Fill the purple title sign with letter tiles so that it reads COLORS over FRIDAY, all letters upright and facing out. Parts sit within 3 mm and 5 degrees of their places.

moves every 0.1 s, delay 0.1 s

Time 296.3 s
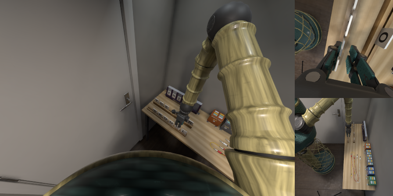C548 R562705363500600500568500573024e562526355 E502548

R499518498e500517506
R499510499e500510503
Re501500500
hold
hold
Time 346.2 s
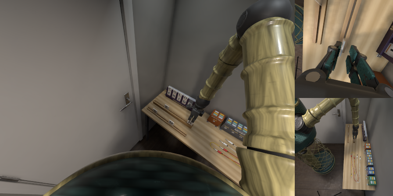C548 R590700371500600500568500574024e583524351 E502548

R499511499e502509503
Re499505502
hold
hold
hold
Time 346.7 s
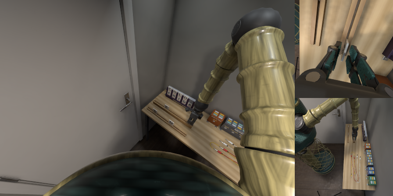C548 R590705370500600500568500574024e584529352 E502548

R500500500500500499476
Re501500500
R500499500500500500500
hold
R500500500
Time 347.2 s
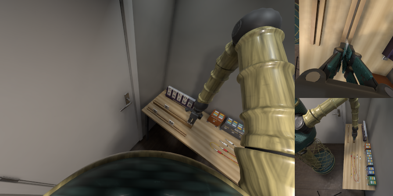C548 R590706370501600500568500574004e585529352 E502548

hold
R499493500
R499481500
R500468501
R501460503
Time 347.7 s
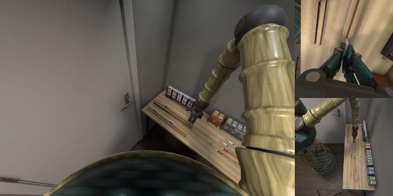C548 R590702370500600500568500574004e584526350 E502548

R502457513
R505460526
R508469537
R510478545
R511484549
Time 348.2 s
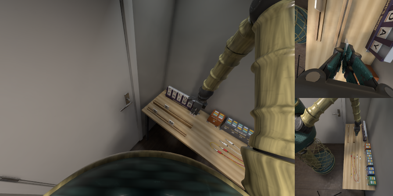C548 R592682381500600500568500574004e582510344 E502548

R512487550
R511489549
R510489547
R509494541
R508500533
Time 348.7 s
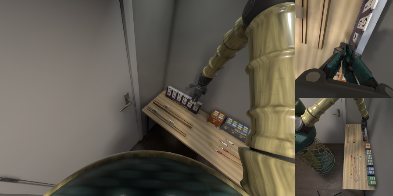C548 R599674407500600499568500574004e580515347 E502548

R506507522
R503510510
R500509502
R499504500
hold
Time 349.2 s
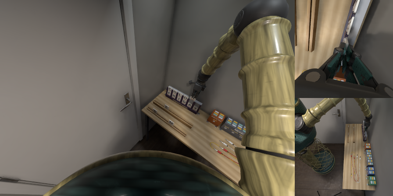C548 R601677417501600500568500574004e580522350 E502548

hold
hold
R500502500
R500505501
R499509500
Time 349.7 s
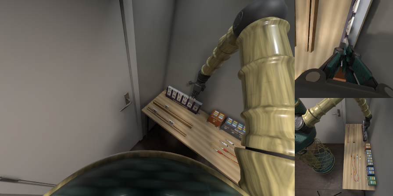C548 R601678417501600500568500574004e580523350 E502548

R499513500
R500517500
R500518500
R500517499
R499512500
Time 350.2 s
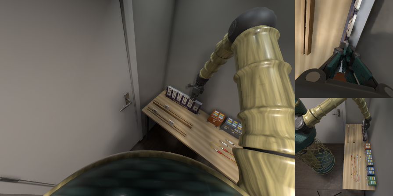C548 R601687418501600500568500574004e581529353 E502548

R499506500
hold
hold
hold
R500500499500500500518
hold
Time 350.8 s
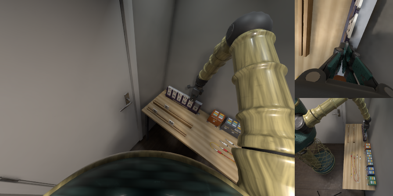C548 R601689418501600500568500574004e581532354 E502548

hold
R499499500
R499493500
R498482500
R488479498e495482494
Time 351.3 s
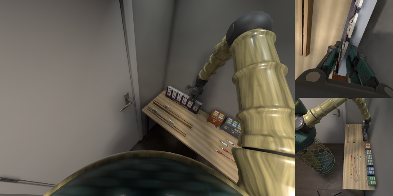C548 R601689417500600500568500574024e581531354 E502548

R472485495
R459496493
R453505494
R450512493
R451513492
